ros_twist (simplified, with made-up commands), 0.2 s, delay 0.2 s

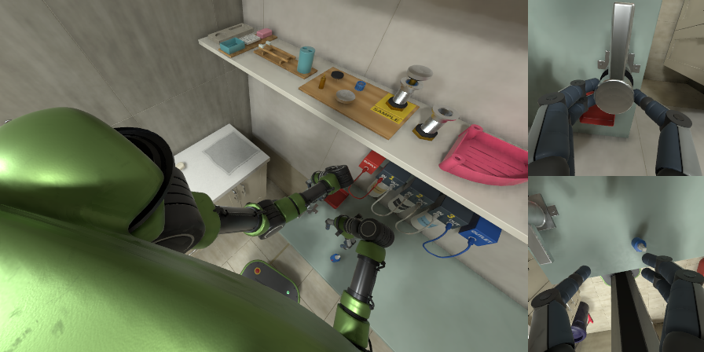R 416 -132 188, -2 -5 -100, -35 -93 6, 72, tips 0 -45 146, 12 44 147, -12 44 147. L 576 26 160, -2 -6 -100, 26 96 -6, 41, tips 0 29 144, 12 -30 146, -12 -28 146. Base. Camera 94 36 976, 45 28 -85, 52 -85 0

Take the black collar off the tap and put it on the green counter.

right_twist: {linear: {x: -0.001, y: -0.002, z: 0.000}, angular: {x: 0.00, y: 0.00, z: 0.00}}
right_gripper: {position: 0.072}
right_thumb: {thumb_x: 0.000, thumb_y: 0.000, thumb_z: 0.000}
right_index: {index_x: 0.000, index_y: 0.000, index_z: 0.000}
right_middle: {middle_x: 0.000, middle_y: 0.000, middle_z: 0.000}
left_twist: {linear: {x: -0.136, y: 0.113, z: 0.017}, angular: {x: 0.00, y: 0.00, z: 0.00}}
left_gripper: {position: 0.026}
left_thumb: {thumb_x: 0.000, thumb_y: 0.000, thumb_z: 0.000}
left_index: {index_x: 0.000, index_y: 0.000, index_z: 0.000}
left_middle: {middle_x: 0.000, middle_y: 0.000, middle_z: 0.000}
cmd_vel: {linear: {x: 0.000, y: 0.000}, angular: {z: 0.00}}
